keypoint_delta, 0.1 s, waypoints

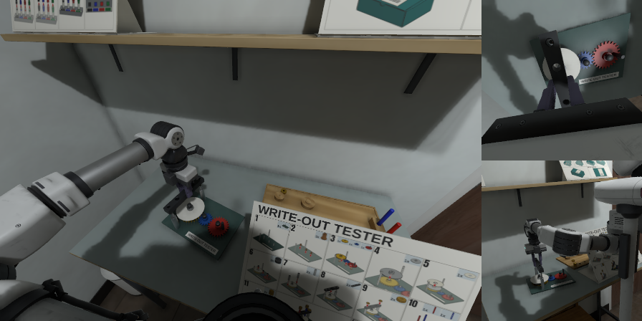R -191 443 379, 0 100 0, 86 0 -50, 23. Base. Camera 1473, 0 63 78, 100 0 0

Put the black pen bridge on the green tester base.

R500511501521500489480500512 B501501500
